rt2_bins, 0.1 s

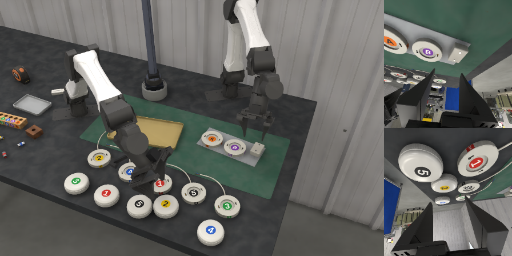R 552 -63 78, 34 54 -77, -86 51 -2, 73. L 397 284 75, 45 -26 -86, 54 84 2, 57. Camera 1273 -105 944, -73 15 -67, 20 98 0

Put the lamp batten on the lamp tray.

0 130 125 124 128 128 135 7 127 135 127 129 128 122 62
